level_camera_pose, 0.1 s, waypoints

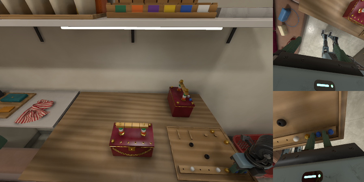R 464 594 177, -1 100 0, 100 1 -3, 25. L -326 203 97, 0 100 0, 99 0 12, 110. Base. Head -7 37. Camera 1408, 0 60 80, 100 0 0
R616648294499600500600501497025 L419551274500600500599500512110 B500500500 E500500

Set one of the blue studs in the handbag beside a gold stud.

R616648294499600499600501497000 E495501
